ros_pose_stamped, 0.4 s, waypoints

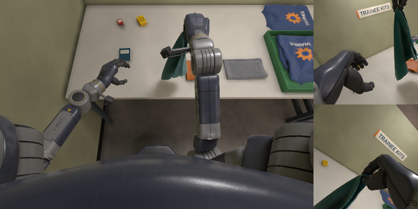R 548 -110 417, 58 0 -82, 82 1 58, 0, tips 16 44 123, 19 58 126, 4 57 125, -12 51 122, -27 53 109. L 470 140 255, 43 -50 -76, -81 17 -57, 50, tips 15 -14 124, 21 -79 125, 4 -79 125, -13 -79 122, -28 -82 110. Base. Head 0 69. Camera 88 1 854, 36 0 -93, 0 -100 0
right_pose: {position: {x: 0.5477, y: -0.1102, z: 0.4168}, orientation: {x: 0.671, y: 0.676, z: 0.214, w: 0.215}}
right_gripper: {position: 0.0000}
right_thumb: {thumb_x: 0.0157, thumb_y: 0.0442, thumb_z: 0.1226}
right_index: {index_x: 0.0193, index_y: 0.0580, index_z: 0.1259}
right_middle: {middle_x: 0.0040, middle_y: 0.0566, middle_z: 0.1248}
right_ring: {ring_x: -0.0124, ring_y: 0.0510, ring_z: 0.1218}
right_little: {little_x: -0.0274, little_y: 0.0531, little_z: 0.1094}
left_pose: {position: {x: 0.4704, y: 0.1404, z: 0.2550}, orientation: {x: -0.543, y: 0.764, z: -0.348, w: 0.033}}
left_gripper: {position: 0.0499}
left_thumb: {thumb_x: 0.0147, thumb_y: -0.0143, thumb_z: 0.1245}
left_index: {index_x: 0.0209, index_y: -0.0793, index_z: 0.1251}
left_middle: {middle_x: 0.0037, middle_y: -0.0792, middle_z: 0.1253}
left_ring: {ring_x: -0.0128, ring_y: -0.0794, ring_z: 0.1219}
left_little: {little_x: -0.0280, little_y: -0.0819, little_z: 0.1096}
base: {forward: 0.0000, left: 0.0000, turn_left: 0.000}
head: {pan: -0.001, tilt: 1.200}

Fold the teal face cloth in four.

right_pose: {position: {x: 0.5484, y: -0.1104, z: 0.4167}, orientation: {x: 0.671, y: 0.676, z: 0.214, w: 0.215}}
right_thumb: {thumb_x: 0.0180, thumb_y: 0.0666, thumb_z: 0.1117}
right_index: {index_x: 0.0195, index_y: 0.0405, index_z: 0.1189}
right_middle: {middle_x: 0.0041, middle_y: 0.0499, middle_z: 0.1216}
right_ring: {ring_x: -0.0124, ring_y: 0.0519, ring_z: 0.1218}
right_little: {little_x: -0.0270, little_y: 0.0538, little_z: 0.1094}
left_pose: {position: {x: 0.4649, y: 0.1310, z: 0.2458}, orientation: {x: -0.579, y: 0.712, z: -0.396, w: -0.009}}
left_gripper: {position: 0.0502}
left_thumb: {thumb_x: 0.0149, thumb_y: -0.0147, thumb_z: 0.1245}
left_index: {index_x: 0.0209, index_y: -0.0795, index_z: 0.1251}
left_ring: {ring_x: -0.0128, ring_y: -0.0787, ring_z: 0.1219}
left_little: {little_x: -0.0280, little_y: -0.0821, little_z: 0.1096}
base: {forward: 0.0000, left: -0.0001, turn_left: 0.000}
